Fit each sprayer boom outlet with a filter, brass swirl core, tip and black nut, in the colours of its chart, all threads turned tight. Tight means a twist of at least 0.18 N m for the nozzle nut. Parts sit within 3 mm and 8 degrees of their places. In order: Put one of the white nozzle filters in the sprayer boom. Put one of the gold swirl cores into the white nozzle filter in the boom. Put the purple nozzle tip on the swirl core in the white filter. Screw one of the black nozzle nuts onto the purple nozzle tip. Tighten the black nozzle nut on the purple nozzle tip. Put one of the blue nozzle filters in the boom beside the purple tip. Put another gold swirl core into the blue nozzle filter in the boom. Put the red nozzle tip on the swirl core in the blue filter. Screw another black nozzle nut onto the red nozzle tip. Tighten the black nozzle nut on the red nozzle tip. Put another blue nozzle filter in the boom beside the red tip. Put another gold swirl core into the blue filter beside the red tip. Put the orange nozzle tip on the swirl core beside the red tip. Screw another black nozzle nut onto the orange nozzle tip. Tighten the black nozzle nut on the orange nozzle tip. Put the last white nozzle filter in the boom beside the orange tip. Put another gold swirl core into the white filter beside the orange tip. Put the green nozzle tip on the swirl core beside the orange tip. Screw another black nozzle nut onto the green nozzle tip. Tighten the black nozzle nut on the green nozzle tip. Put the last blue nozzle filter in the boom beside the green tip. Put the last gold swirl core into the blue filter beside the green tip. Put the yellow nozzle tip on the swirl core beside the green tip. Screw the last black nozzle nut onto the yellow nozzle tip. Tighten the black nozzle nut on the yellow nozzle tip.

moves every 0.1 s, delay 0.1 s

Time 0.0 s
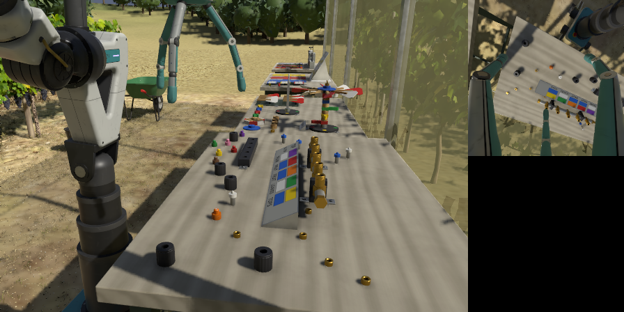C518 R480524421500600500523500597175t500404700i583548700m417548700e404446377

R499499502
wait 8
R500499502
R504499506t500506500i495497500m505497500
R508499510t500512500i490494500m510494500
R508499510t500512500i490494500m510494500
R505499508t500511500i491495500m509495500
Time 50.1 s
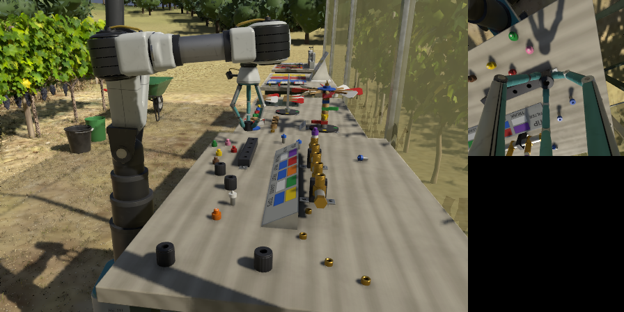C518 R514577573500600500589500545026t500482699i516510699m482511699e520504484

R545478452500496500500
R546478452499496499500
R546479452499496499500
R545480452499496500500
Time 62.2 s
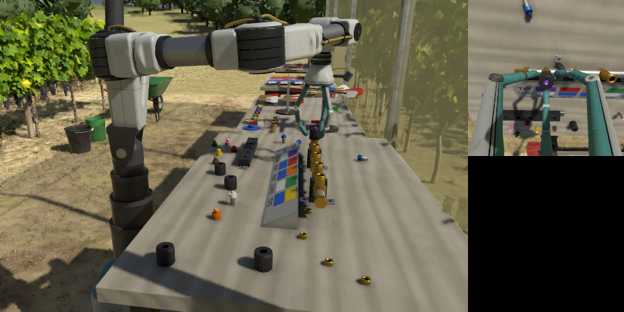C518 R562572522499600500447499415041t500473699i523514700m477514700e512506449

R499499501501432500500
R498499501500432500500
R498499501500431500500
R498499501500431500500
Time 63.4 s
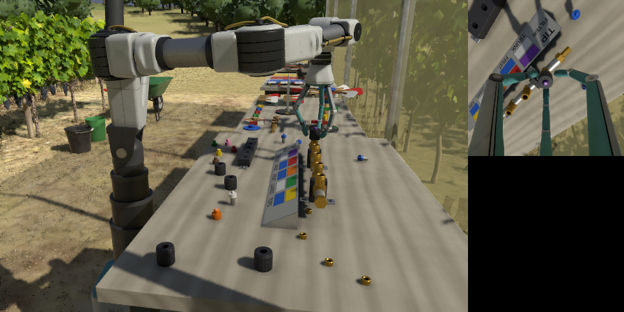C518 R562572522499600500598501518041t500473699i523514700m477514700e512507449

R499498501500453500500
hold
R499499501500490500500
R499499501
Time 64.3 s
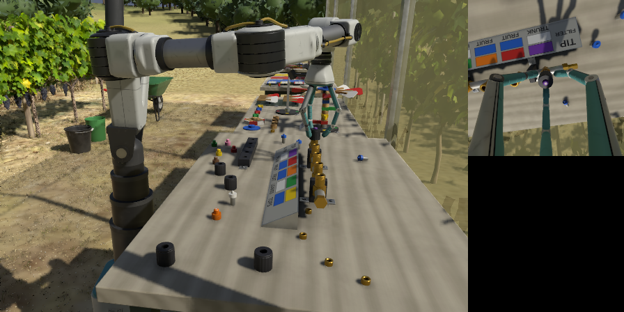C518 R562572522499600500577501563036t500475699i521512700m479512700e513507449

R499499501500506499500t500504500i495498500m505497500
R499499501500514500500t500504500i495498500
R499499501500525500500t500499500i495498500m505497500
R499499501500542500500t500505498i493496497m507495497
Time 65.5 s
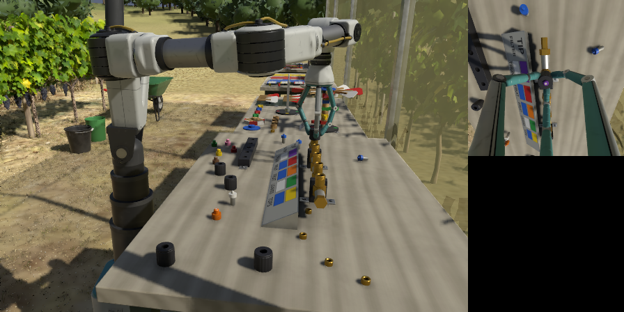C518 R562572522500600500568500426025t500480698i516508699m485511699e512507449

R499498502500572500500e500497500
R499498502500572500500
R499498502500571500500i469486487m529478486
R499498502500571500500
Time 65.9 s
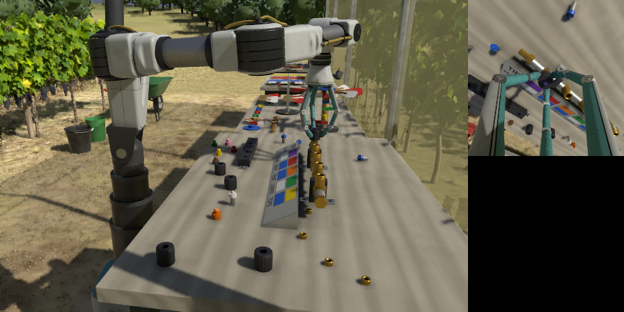C518 R562572522500600500504500400025t500481698i516508699m484511699e512506449

R499498502500572500500
R499498502500572500500
R499498502500572500500
R499498502499572500500
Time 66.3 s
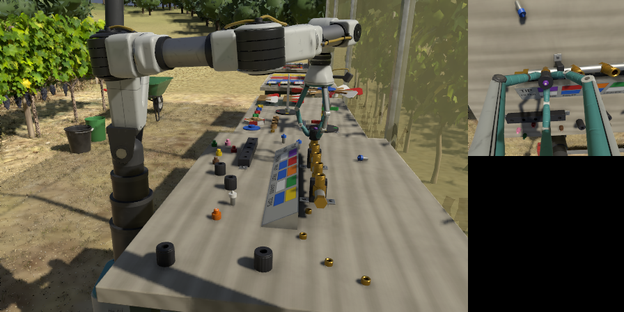C518 R562572522500600500424500435025t500481698i516509699m484511699e512506449

R500498502499572500500t500521493i468486486m529477485
R500498502499572500500
R500498502500572499500e500497500
R500498502500572499500
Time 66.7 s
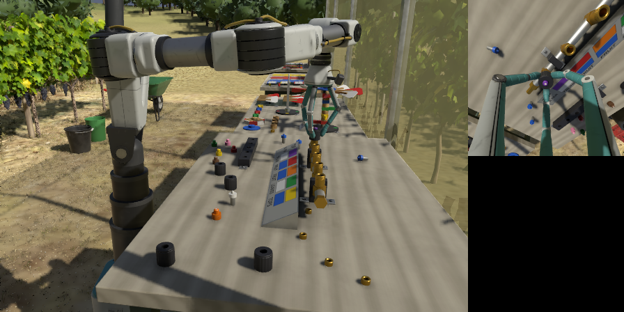C518 R561572522499600500401499511025t500481698i516509699m484510699e512506449

R500498502500572499500
R500498502500571500500
R500498502500572500500
R500498501500572500500
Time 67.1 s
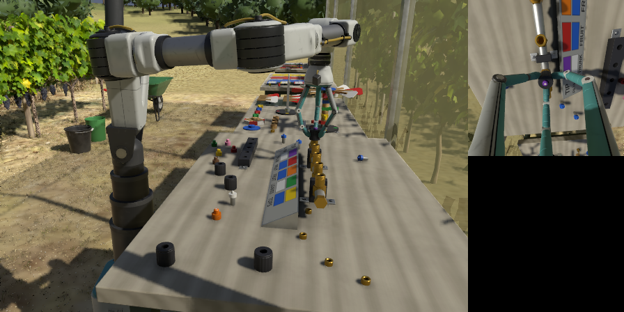C518 R561572522500600500438500579025t500480698i515510699m484510699e512505449

R500498501499572500500
R500498501499572500500
R500498501499568500500e500495501
R500498501500549500500
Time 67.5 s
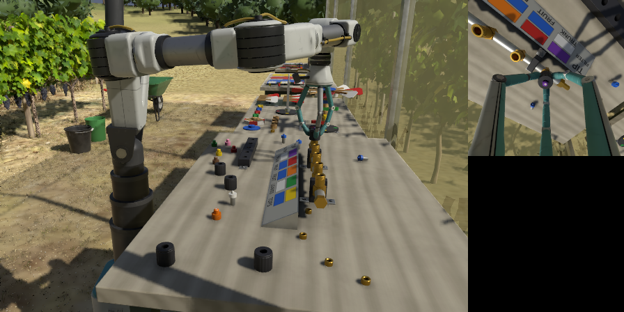C518 R561572522499600500504500600025t500480698i515510699m484510699e512505449

R500498501500528500500
Ri470485487m529477485
hold
hold
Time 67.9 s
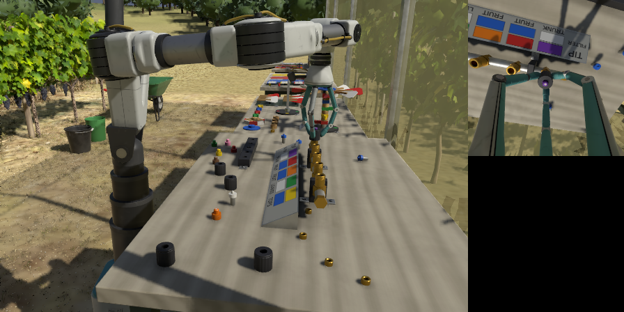C518 R562572523499600500546500589025t500480698i515510699m484510699e512504449

hold
R500498500500499499500t500511497i485492495m516488494
R500498500500498499500t500501500i500500501m500500501
R500498500500494500500t500499500i501501500m499500500
R499498500500487500500t500499500m499501500
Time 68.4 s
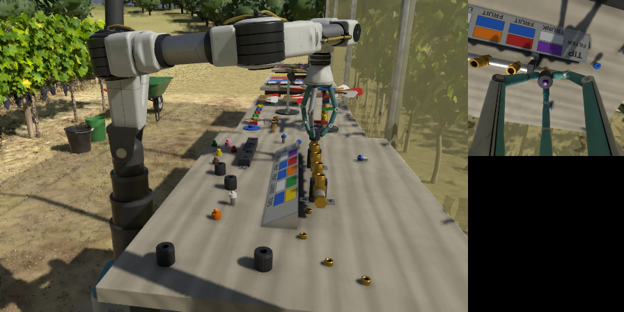C518 R562572523500600500546500589028t500479699i517510700m483510700e512504449

R499499500500470500500t500498499i500501499m498501499
R499499501500453500500t500498499i501501499
R499499501500440500500t500497500i503501500m497502500
R499499501500434500500t500499500
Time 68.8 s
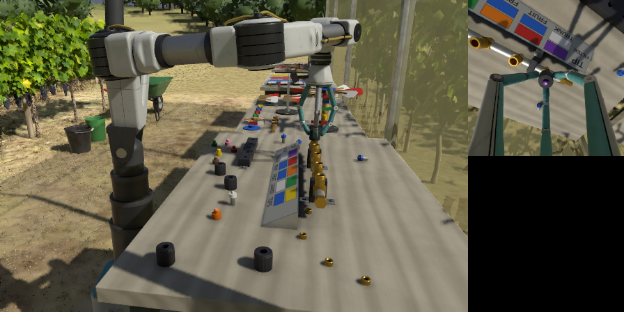C518 R562572522500600500512500599033t500476698i518512699m481511699e512504449

R499499501500432499500i501500500m498501500
R499499501500431499500t500500501i502501500m497501500
R498499501500431499500t500499501i502501500
R498499501500431500500t500498501i503501500
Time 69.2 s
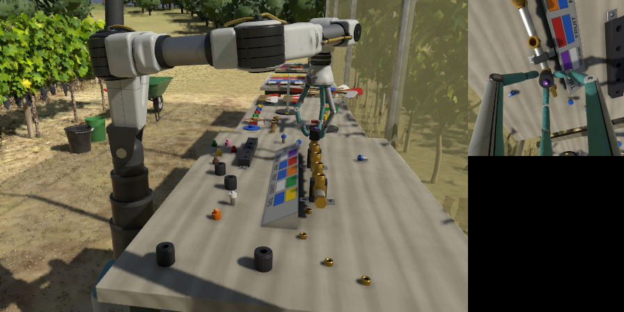C518 R562572522500600500440500580037t500475699i521513699m478513700e512505449

R499499501500432500500
R499499501500432500500
R499499501500432500500
R499498501500431499500
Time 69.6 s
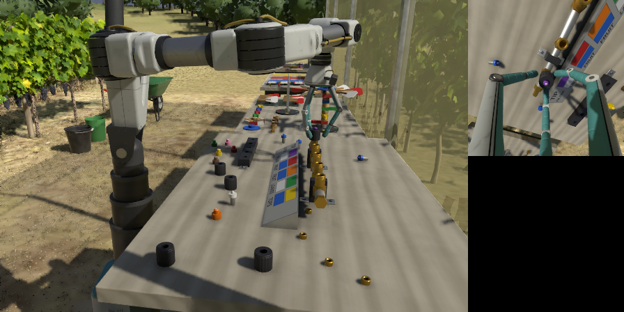C518 R562572522499600500401499516041t500473699i523514699m477513700e512506449

R499498501500431499500
R499498501500431500500e500500500
R499499501500431500500
R499499501500432500500
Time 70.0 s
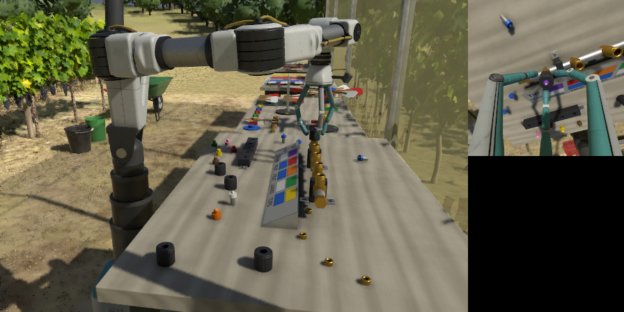C518 R562572522500600500413500451041t500473699i523514699m477513700e512506449

R499499501500432500500
R498499501500432500500
R498499501500431500500
R499499501500431500500
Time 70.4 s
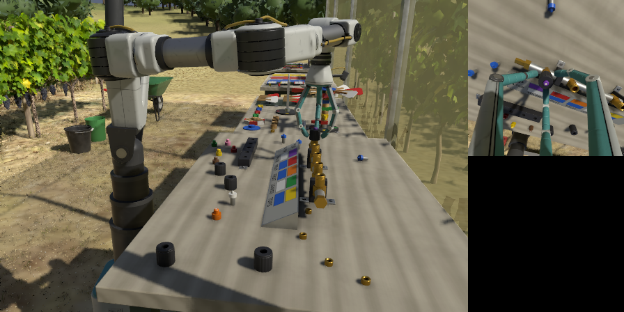C518 R562572522500600500481500402041t500473699i523514699m477513700e512507449

R499499501500431500500
R499499501500431500500
R499499501501431500500
R499499501501431500500e499499498
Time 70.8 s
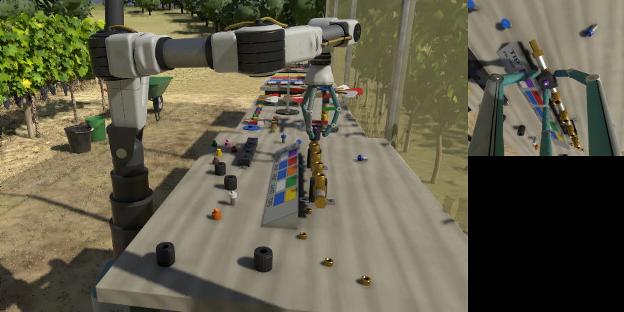C518 R562572522500600500555500417041t500473699i523514699m477513700e512507449

R499499501500432500500
R499498501500432500500
R498499501500432500500
R499499501500431500500
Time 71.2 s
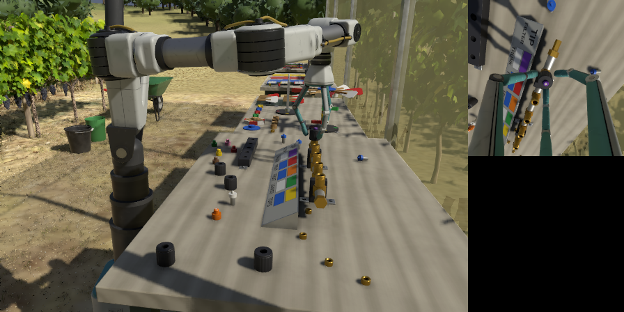C518 R562572522500600500595500469041t500473699i523514699m477513700e512507449

R499499500500431500500
R499499501500435500500
R499499501500453500500
R499499501500473500500
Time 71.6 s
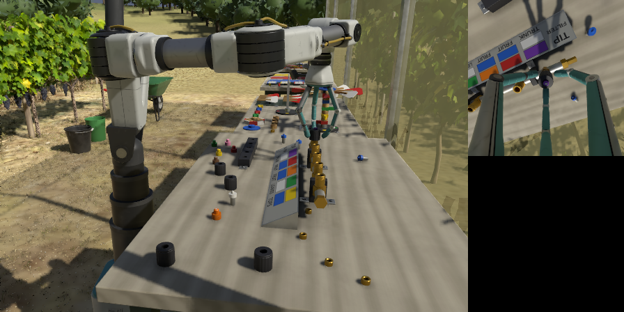C518 R562572522500600500586500551041t500473699i523514699m477513700e512507449

R499498501
hold
hold
hold
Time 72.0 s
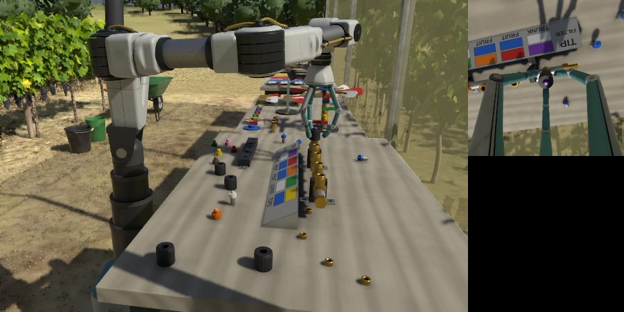C518 R562572522500600500577500564041t500473699i523514699m477513700e512508449

R499499501500501500500t500504500i496498500m505498500
R499499501500502499500
R499499501500504499500t500504500i496498500m505497500
R499499501500506500500t500504500i496497500m504497500
R499499501500514500500t500504500m504497500
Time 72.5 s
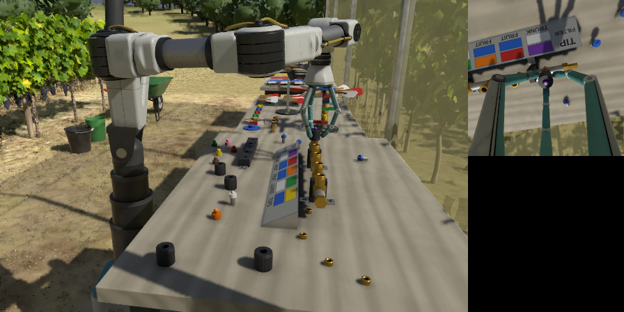C518 R562572522500600500579500562031t500477699i519512699m482511700e512508449

R499499501500526500500t500499500i496497500m505497500
R499499501500542500500t500505498i493497498m507496497
R499499501500556500500t500515495i482491493m518488492
R498499501500565500500t500519494i479490491m521485490
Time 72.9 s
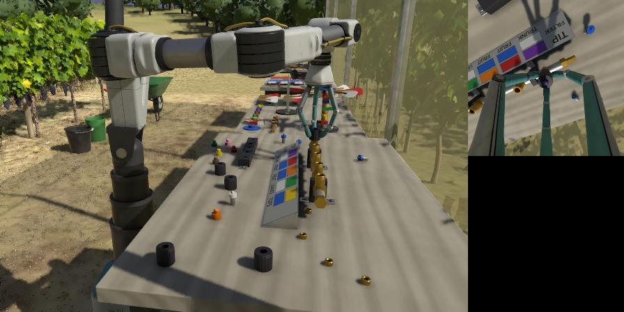C518 R562572522500600500594500534027t500478699i517509699m484511700e512508449

R498498501500570500500m520485491e500497500
R498498501500571500500
R499498501500572500500i480489492m520484491
R499498502500572500500t500518494i480488492m521483490
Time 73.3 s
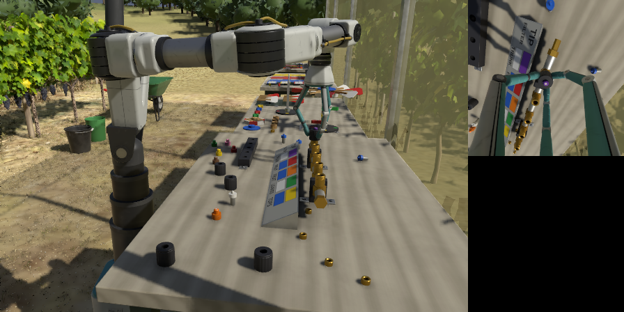C518 R562572522500600500595500468025t500480699i516510699m485511699e512507449

R499498502500572500500
R499498502500572500500t500519494i479488492m522482490
R499498502500572500500t500521493i476486490m525480488
R499498502500572500500t500524492i473484488m528478486
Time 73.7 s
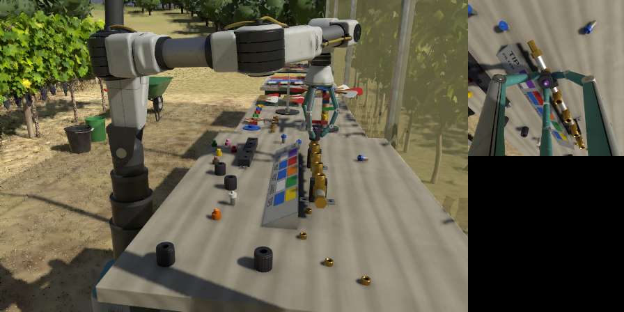C518 R562572522500600500533500406025t500480698i516510699m484510699e512507449

R499498502500572500500
R499498502500572500500
R500498502500572500500e500497500
R500498502500572500500
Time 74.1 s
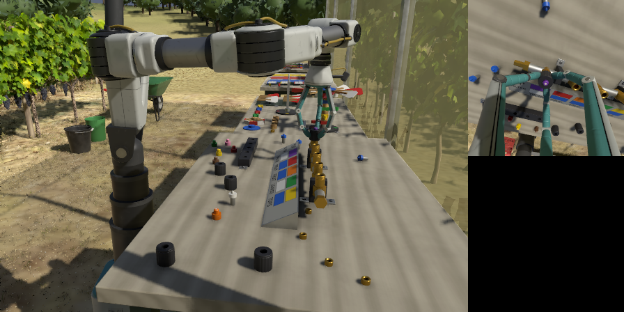C518 R562572522500600500454500411025t500480698i515510699m484510699e512507449

R500498502499572500500
R500498502499572500500
R500498502499572500500
R500498502500572499500t500523492i473483487m528477485
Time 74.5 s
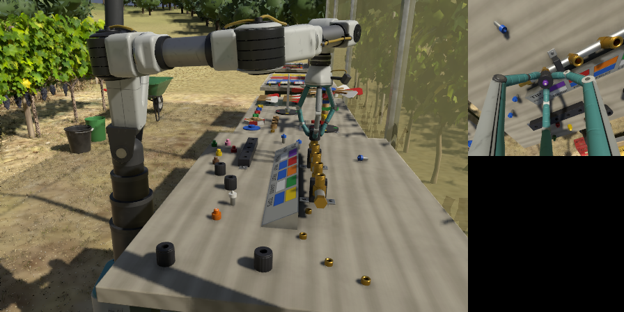C518 R561572522499600500404499471025t500480698i515510699m484510699e512506449

R500498501500571499500
R500498501500571499500
R501498501500572500500
R501498501500572500500
